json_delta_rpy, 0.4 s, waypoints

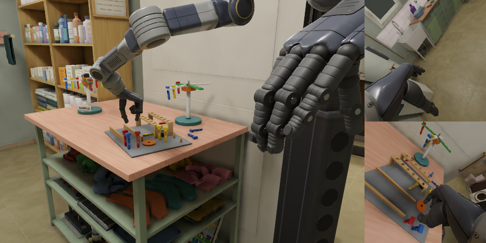R 403 -427 920, -1 0 -100, -91 -43 1, 17, tips 15 24 124, 15 69 125, 6 44 74, -10 40 66, -22 39 59. L 285 406 1129, 0 0 -100, -100 0 0, 96, tips 15 12 123, 21 -106 124, 4 -106 125, -13 -107 122, -28 -104 102. Base. Camera 486 626 1215, -26 -92 -28, -96 27 0

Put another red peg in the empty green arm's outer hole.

{"right": {"position": {"x": 29.8, "y": 11.1, "z": -14.6}, "rotation": {"roll": 0.2, "pitch": -0.6, "yaw": -0.7}, "thumb": {"thumb_x": 0.1, "thumb_y": -0.2, "thumb_z": -0.2}, "index": {"index_x": -0.1, "index_y": -0.1, "index_z": -0.3}, "middle": {"middle_x": -0.1, "middle_y": 0.4, "middle_z": -0.4}, "ring": {"ring_x": -0.2, "ring_y": 0.5, "ring_z": -0.3}, "little": {"little_x": 0.2, "little_y": -0.1, "little_z": -0.2}}, "left": {"position": {"x": -0.1, "y": -0.3, "z": 0.1}, "rotation": {"roll": 0.0, "pitch": -0.1, "yaw": 0.0}}}
